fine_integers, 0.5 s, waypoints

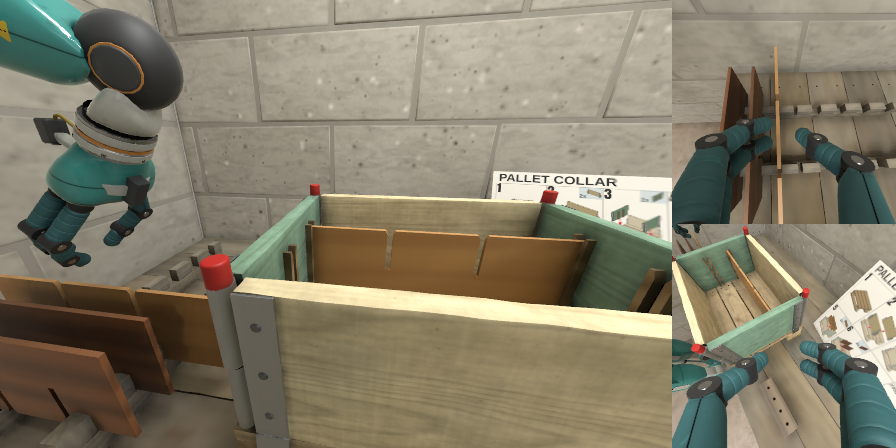R 407 -440 1099, 39 54 -74, 81 -58 0, 34, tips 0 -26 145, 12 25 147, -12 25 147. L 453 332 952, 11 59 -80, 98 -19 0, 24, tips 0 21 145, 12 -20 146, -12 -20 146. Base. Head 3 20. Camera 201 5 1077, 94 5 -34, 5 -100 0
40704,-43959,109882,-23692,-12170,-9121,3409,0,-2589,14522,1152,2524,14689,-1151,2535,14651,45339,33196,95206,-20432,-16922,-6713,2416,0,2104,14539,1152,-2047,14634,-1152,-1997,14632,0,0,0,508,3502

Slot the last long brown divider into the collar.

40685,-43955,109896,-23688,-12172,-9123,3448,0,-2651,14595,1151,2533,14683,-1152,2571,14692,45086,34554,92853,-19601,-17668,-6412,2453,0,2122,14542,1151,-2054,14629,-1151,-2015,14618,-6,15,-5,487,3499
